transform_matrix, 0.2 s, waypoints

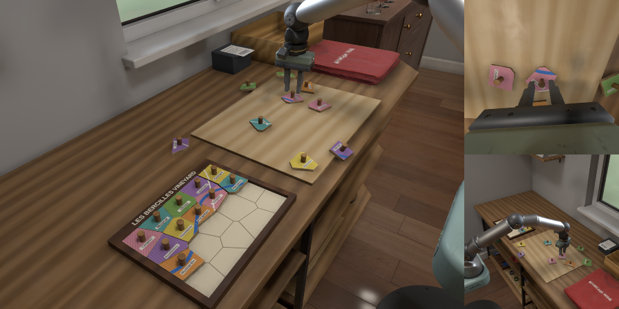R 661 -199 52, 0 0 -100, 99 15 0, 29. Camera 175 723 555, 51 -62 -60, -79 -61 -4
matrix: -0.151 0.988 -0.001 0.661 0.988 0.151 -0.003 -0.199 -0.003 -0.002 -1.000 0.052; gripper: 0.029

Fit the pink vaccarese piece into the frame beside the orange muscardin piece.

matrix: -0.151 0.988 -0.001 0.661 0.988 0.151 -0.003 -0.199 -0.003 -0.001 -1.000 0.041
